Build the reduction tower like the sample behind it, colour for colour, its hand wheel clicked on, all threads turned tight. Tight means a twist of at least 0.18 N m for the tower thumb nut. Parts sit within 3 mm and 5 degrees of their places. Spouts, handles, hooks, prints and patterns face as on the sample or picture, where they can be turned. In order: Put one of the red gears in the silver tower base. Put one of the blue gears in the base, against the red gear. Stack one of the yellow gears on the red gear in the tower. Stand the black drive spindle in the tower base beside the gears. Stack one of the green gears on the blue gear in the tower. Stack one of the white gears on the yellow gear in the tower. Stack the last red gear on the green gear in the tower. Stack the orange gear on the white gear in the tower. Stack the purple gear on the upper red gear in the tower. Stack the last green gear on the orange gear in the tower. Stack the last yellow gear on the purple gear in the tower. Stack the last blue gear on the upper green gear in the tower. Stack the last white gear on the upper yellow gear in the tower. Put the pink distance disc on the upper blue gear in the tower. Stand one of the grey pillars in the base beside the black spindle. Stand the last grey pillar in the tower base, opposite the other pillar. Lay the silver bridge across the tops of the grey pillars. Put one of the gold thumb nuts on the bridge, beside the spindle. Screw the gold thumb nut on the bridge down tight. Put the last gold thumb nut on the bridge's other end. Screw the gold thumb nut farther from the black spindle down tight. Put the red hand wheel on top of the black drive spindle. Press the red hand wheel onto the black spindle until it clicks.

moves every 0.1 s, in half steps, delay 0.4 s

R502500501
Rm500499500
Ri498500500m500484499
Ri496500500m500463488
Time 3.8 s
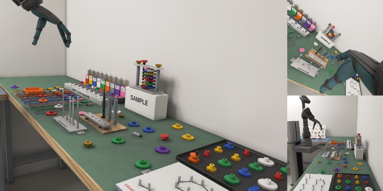C513 R424505453500600500591500542081t513490603i518589604m503590605e332468473

Ri496500500m501453468
Ri497500500m502465463
Rm501485473
hold
Rm500499494
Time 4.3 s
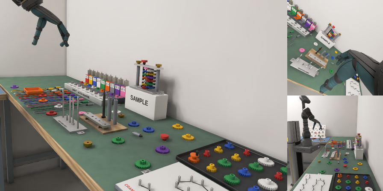C513 R424505453500600500591500542073t513490603i515589604m503561599e332468473

hold
R504502507t500506501i500495501
R511508520502502501500t500509500i500490498
R522520543502504501500t500512495i500488493
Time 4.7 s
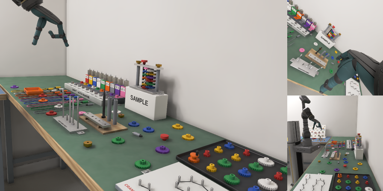C513 R424505453500600500591500542061t513490603i513589604m505537566e332468473

R535532571504506501500t500513488i500487486
R542544600506510502500t500511487i500489489
R544552621508512502500t500511491i500490494
R537558634508512502500t501511496i501490499
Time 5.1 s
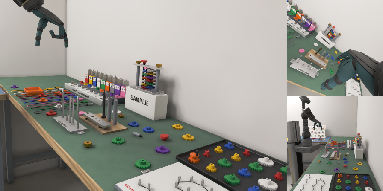C513 R425506455500600501591500541049t513497604i513580604m505536563e332468473

R529562640508512500500t501510499i501495500
R516562643508512500500t501504500i501495500
R505562644508512500500
R493562643508512500500t500499500i500498500
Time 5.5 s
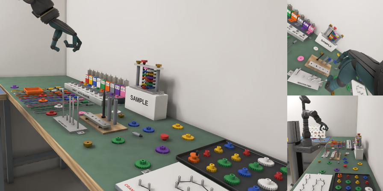C513 R432514473499600504593500536026t513512591i513565592m505536563e333468474

R483562642508512500500t500501500
R471558639509512498500t500502500
R462556635509512498500t500503499i501496499m500500499
R453554628508512500500t500501500i500500499
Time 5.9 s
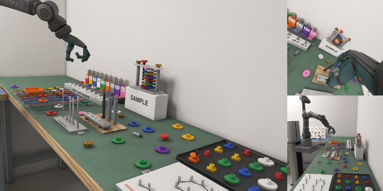C513 R435526499499600509596499529017t514518591i514559592m505536563e334468476

R447552621508512500500i500501500
R440552617508512500500
R430556616508512500500
R420558613510512501500
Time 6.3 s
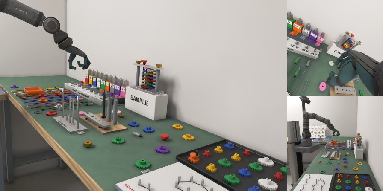C513 R429536524500599513598497521014t514520591i515557591m505536562e336469478

R411560609510512501500
R402560602508514500500
R394560594509514498500
R388560586509514498500
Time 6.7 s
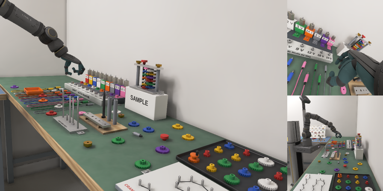C513 R418546546501598517599497514015t514520591i514559591m505536562e339469482

R381558576511512499500
R377556565511512499500
R378554554508512500500e509524558
R394546540506510500500
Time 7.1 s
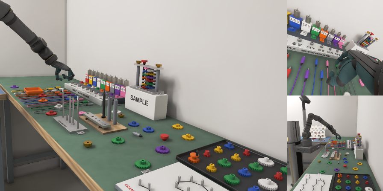C513 R400558565503598522600496506015t514520591i514559591m505536562e343471489

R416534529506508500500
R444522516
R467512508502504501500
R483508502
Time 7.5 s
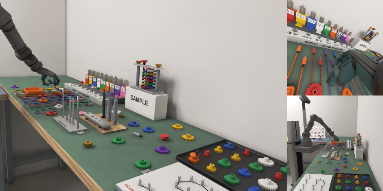C513 R378568577505596527600495499015t514520591i514559591m505536562e345475499

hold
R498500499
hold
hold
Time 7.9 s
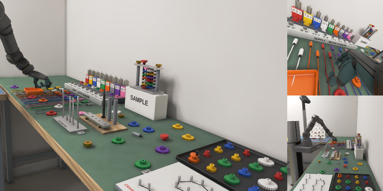C513 R368572580507596529600494495015t514520591i514559591m505536562e345478505

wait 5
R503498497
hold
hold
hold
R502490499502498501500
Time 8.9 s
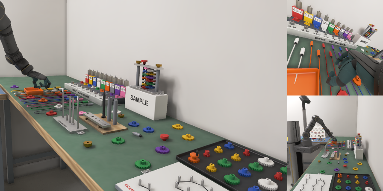C513 R367572580506596529600495495015t514520591i514559591m505536562e345478506

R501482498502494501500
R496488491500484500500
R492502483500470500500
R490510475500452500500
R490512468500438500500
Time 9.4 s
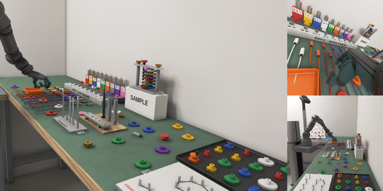C513 R367572580506596529600495496015t514520591i514559591m505536562e345478506

R490510468500428500500
R491506473500426500500
R494504476500428500500
R494504478499432502500
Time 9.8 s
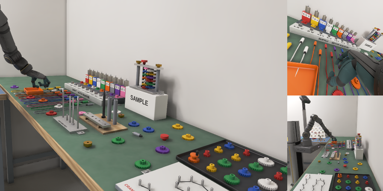C513 R366571578502595530599494512015t514520591i514559591m505536562e343475501

R495508478498436501500
R495508480498442501500
R496506482498444499500
R498500485502438501500
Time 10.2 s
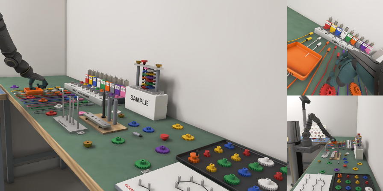C513 R363572573489595528584494554015t514520591i514559591m505536562e340471492

R498496483504432501500
R498494483504426501500
R497498481502426501500
R496502482502434501500
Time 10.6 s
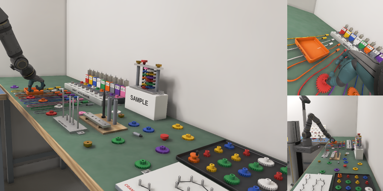C513 R361574569479596520558496581015t514520591i514559591m505536562e349472486

R496502484502444501500e527522499
R497502489500460500500
R498500493500474500500
hold
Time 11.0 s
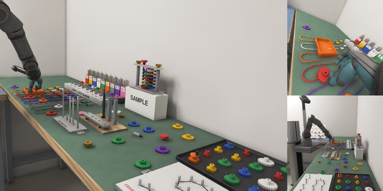C513 R360574566472596510518495598015t514520591i514559591m505536562e367481475

R501498498500494500500e496498507
Re494496507
hold
hold
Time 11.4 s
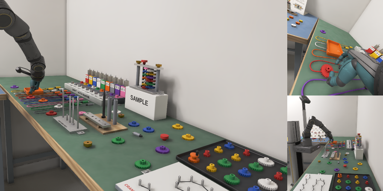C513 R359575563471596502490494599015t514520591i514559591m505536562e371484475

hold
hold
R498506501500510500500
R493512504499522502500e490492508
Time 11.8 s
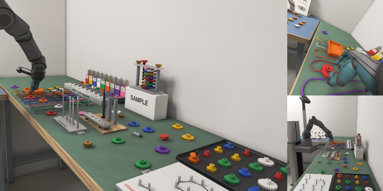C513 R359574563471596501487495599015t514520591i514559591m505536562e371484476

R486520507499532502500e491494510
R483526508500536500500e500500508
R488530505500526500500e515512506
R496528501500514500500t500503499i500497500
R500520500t500505499i500495500
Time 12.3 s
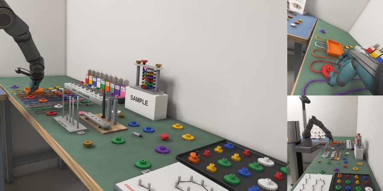C513 R359576564470595504495495600015t514520591i514559591m505536562e370483476

R501512498
R501506498i500495500
Ri501495500
Rt500500502i501495500
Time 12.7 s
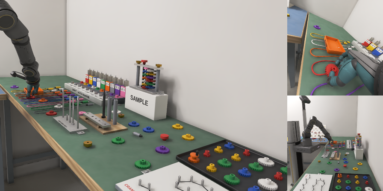C513 R357581565471595508510495599013t514521590i514557592m505536562e372484477

Rt500501502i500501500
Rt500498501i500499500
Rt499500500i500497498
Rt500502500i501494498m500500497
hold
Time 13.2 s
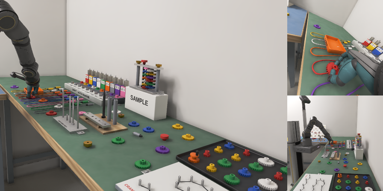C513 R357581565471595508510495599006t515526589i515552592m505536562e372485478

hold
R500494500t499503500m501500497
R500484500
R500462500m500500497
R497440503500496500500t500502499i500497499m500500497
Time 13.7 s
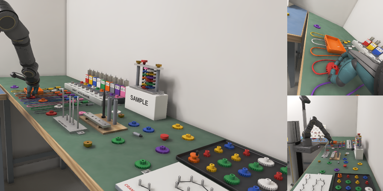C513 R357581565471595508510495599005t515526589i515551591m505536560e372485478

R490420516500480500500t501501499i500498499m500501498
R479410532500460500500m500501500
R471408548500442500500m500500502e448476546
R464410557500434500500e470492558
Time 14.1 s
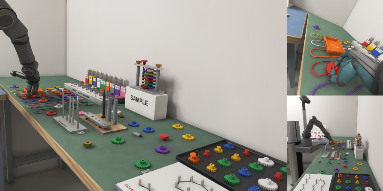C513 R356579565471595508510495599005t514526590i515551592m506536557e370483477

R463410561500430500500e487506565
R464414559500430500500e499516568
R466424549500438500500e503520567
R470438542500448500500e502522563
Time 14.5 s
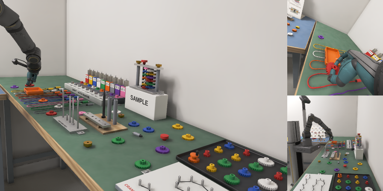C513 R353564569470596502490495599006t515526590i515551592m505537556e357475481

R480454530499462502500e499518549
R487470519499474502500
R494484509
hold
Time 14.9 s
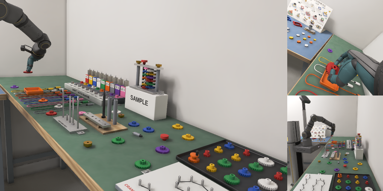C513 R347548580473596489450495586006t515526590i515551592m505537557e356477493

R500496500502498501500
hold
hold
hold
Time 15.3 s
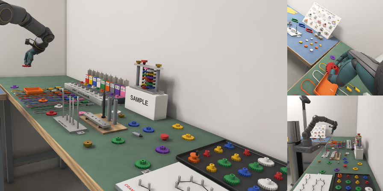C513 R344542584475595484434495575006t515526590i515551592m505537557e356480500

B501497501
B502491502
B504484503
B506477504
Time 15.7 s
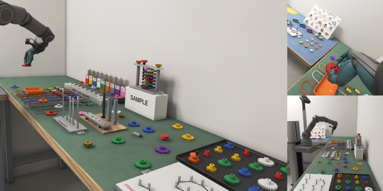C513 R343542584475596484433495574006t515526590i515551592m505537557e356480500

B508471505
B510465506
B511460507
B513455509
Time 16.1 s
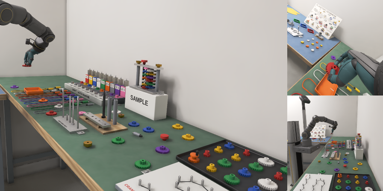C513 R345542582475596484433495574006t515526590i515551592m505537557e358480498

B514450510
R502500499 B515445510
B516441511
B518438512
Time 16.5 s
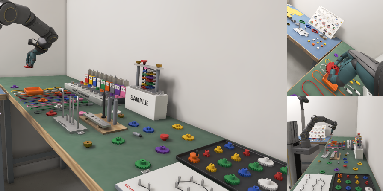C513 R353542571475596484432495573006t515526590i515551592m505537557e368480487

B518435512
B519433512
B519431513
B520430513
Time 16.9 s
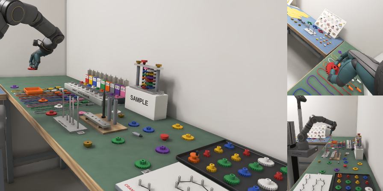C513 R366542553476596483430495571006t515526590i515551592m505537557e383480470

B520429513
B520429513
B519430513
B519432513
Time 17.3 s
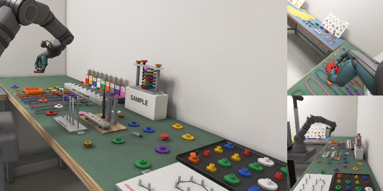C513 R382542533476596482427495568006t515526590i515551592m505537557e402480450

B519435512
B518437512
B517440511
B516443511
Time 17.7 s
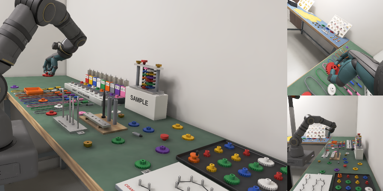C513 R401542511477596481424495565006t515526590i515551592m505537557e424480430

B514448510
B513452509
B512458508
B510463507
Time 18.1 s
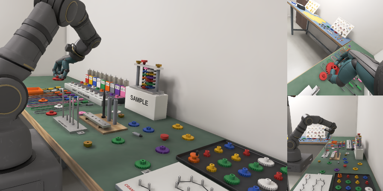C513 R418542493478596481422495562006t515526590i515551592m505537557e444480412

B508469506
B507475504
B505482503
B503488502
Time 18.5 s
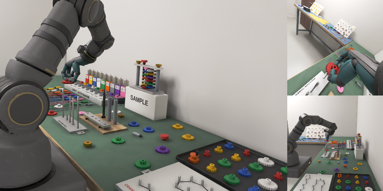C513 R431542479478596480420494560006t515526590i515551592m505537557e460480399

hold
hold
hold
hold
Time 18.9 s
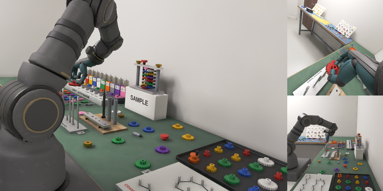C513 R439542472478596480419494559006t515526590i515551592m505537557e468480393

hold
R499502502500494500500
R494508508500488500500
R487516516500476500500e497526541
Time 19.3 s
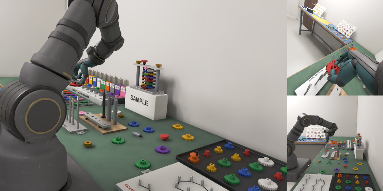C513 R439542471479596480419495559006t515526590i515551592m505537557e469480392

R483522520500468500500e491534554
R483522520500468500500e488536554
R485520517500474500500e488532546
R490512511500482500500t499501499e489522530
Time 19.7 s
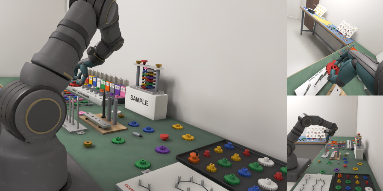C513 R439542472479596479418495556006t515526590i515551592m505537557e470481393

R495506504500490500500e491514518
R499502502500494500500i500498500e491506509
Re491502504
hold
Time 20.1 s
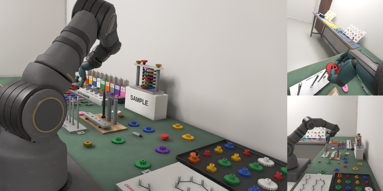C513 R436546475484595475409495540006t515526590i515551592m505537557e468487403

hold
hold
hold
hold
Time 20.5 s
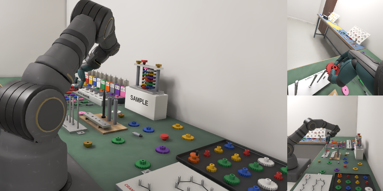C513 R435547476485595474407495535006t514526589i515552592m505537557e466489405

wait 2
R502500496
R501502494500502500500
R499502488e491488491
R499502488e488486489
R497502487500502500500e487486491
R499502488500504500500e489486490
R499502488e490486488
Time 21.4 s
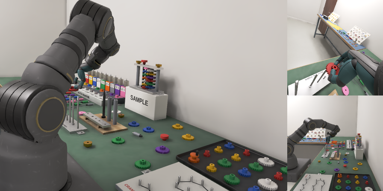C513 R435548476485595474407495535006t514526589i515552593m505537557e466489405

R499502488e489488490
R501504489500502500500e491492491
R501508494
R502510496
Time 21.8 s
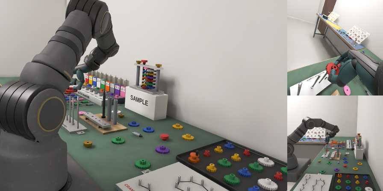C513 R434548474485595474407495537006t514526589i515552593m505537557e464486403

R501510498
R501510498
R501510498
R501510498
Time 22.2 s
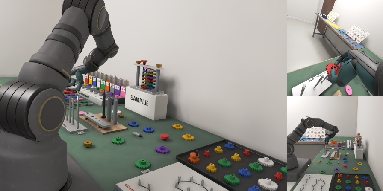C513 R434550472484595475408495538006t514526589i515552593m505537557e462485402

R501510498
R503510499
R503510499
R503508499
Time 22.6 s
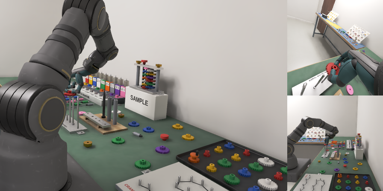C513 R434552472484595475408495538006t514526589i515552593m505537557e463485402

hold
hold
hold
R501508498502494501500
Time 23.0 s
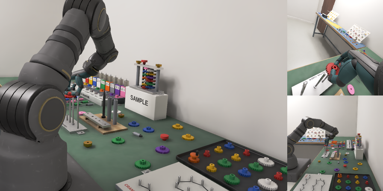C513 R434554472484595475408495538006t514526589i515552593m505537557e463486403

R501520498502484501500
R501542498500468500500
R502562501500454500500e485554555
R500578500500442500500e468570567
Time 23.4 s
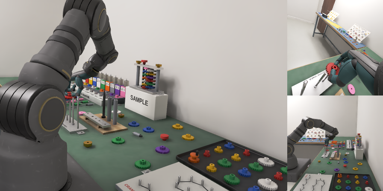C513 R434554472484595475408495538006t514526589i515552593m505537557e463486403

R500584500500438500500e457580568
R501576498500448500500t501501500i501497498e458574555
R501560498500462500500t501502500i501496498e467558539
R501542498501480498500m500500499e477536522
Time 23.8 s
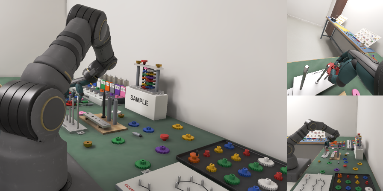C513 R434563472490595472402495518006t514526589i515552593m505537557e463491409

R503530499t500501500i500498499e486520513
R503516499500498500500e493510505
R503506499m500500501
hold
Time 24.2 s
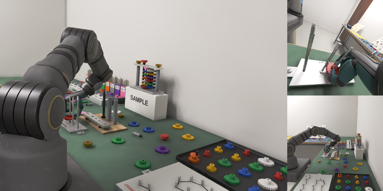C513 R434576472498595470401494488006t515526590i515551592m505537557e456504419

hold
hold
R501498498i500499500
R501496498t500499500i500501500e489498499
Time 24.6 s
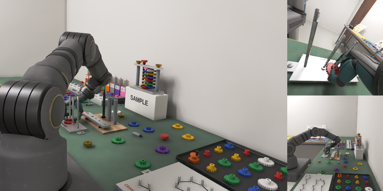C513 R434579472499595470401495486006t515526590i515552592m505537557e454507421

R501492498t500498500e487496498
R501482498t500497500i500502500
R501466498502504501500t500497500i500503500
R503436499502522501500t499497500i499505499
R503408499500544500500m500500503
R504390497500562500500t500499501m500500504
